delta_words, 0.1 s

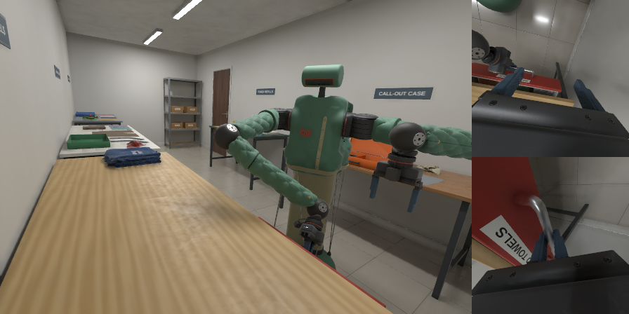R 301 567 730, -33 73 -59, 64 64 43, 14. L 515 277 655, -1 100 0, 55 0 -84, 100. Base. Camera 1264, 1 24 97, 100 -6 0

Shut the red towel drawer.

R left 26 up 1 near 18 tipnear 1 tipleft 1 close 14 L right 0 B500500500
